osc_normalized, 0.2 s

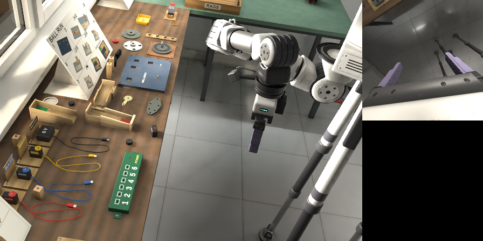R 336 403 1149, -5 3 -100, 20 -98 -4, 110. Base. Camera 230 1138 1764, 30 -70 -65, -87 -48 12

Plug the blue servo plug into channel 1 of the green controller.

[0.000, 0.000, 0.000, 0.000, 0.000, 0.000, -1.00, 0.139, -0.043, 0.041]
